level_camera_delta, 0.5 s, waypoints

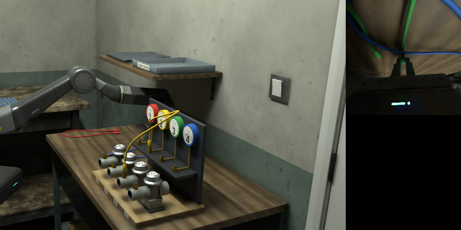R -95 621 1757, -40 83 40, -69 1 -72, 12. Base. Camera 648, 1 27 96, 100 -5 0

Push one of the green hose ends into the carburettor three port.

R385498534496463495488 B500500500
